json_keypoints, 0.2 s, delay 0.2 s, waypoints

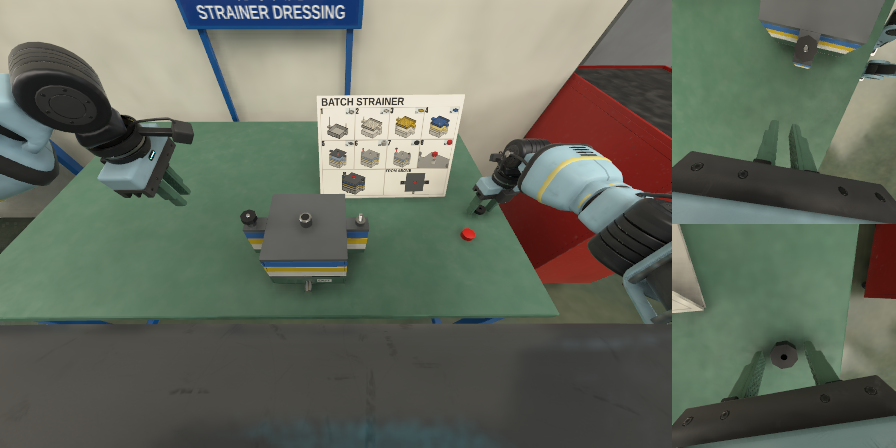R 605 -459 17, 0 1 -100, 16 -99 0, 54. L 452 303 245, 15 -1 -99, -99 -1 -15, 16. Base. Head 0 54. Camera 152 0 568, 58 0 -81, 0 -100 0
{"right": {"points": [604.8, -459.9, 137.0, 599.4, -422.7, 17.1, 611.2, -495.9, 16.8]}, "left": {"points": [434.2, 304.5, 363.5, 434.6, 303.3, 242.2, 470.3, 303.6, 247.7]}, "base": [0.0, 0.0, 0.000], "head": [-0.001, 0.950]}

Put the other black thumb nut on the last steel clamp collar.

{"right": {"points": [604.5, -460.3, 137.3, 602.3, -442.8, 17.4, 607.8, -476.5, 17.3]}, "left": {"points": [434.9, 304.0, 363.4, 435.1, 302.2, 242.1, 470.8, 302.8, 247.5]}, "base": [0.0, 0.2, 0.000], "head": [-0.003, 0.950]}
